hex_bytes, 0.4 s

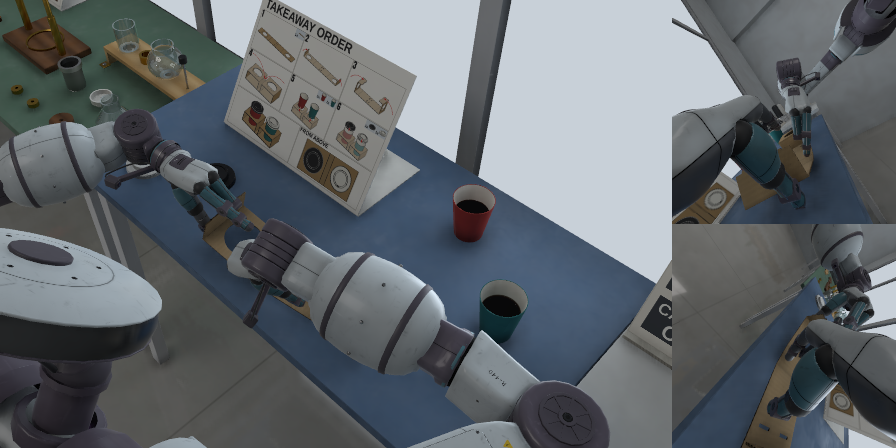R -111 1031 811, 35 90 26, -76 11 64, 53, tips 21 8 153, 21 108 155, 9 54 93. L -202 988 913, 55 73 -41, -57 69 45, 82, tips 21 12 152, 21 -126 154, 8 -54 93. Base. Camera 1067, 0 73 68, 100 0 0

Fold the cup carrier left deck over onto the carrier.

8638188C68008008008EC8008008008008008008008008007FE7277EF73C80F7F6516800800800800800800800800800800800800
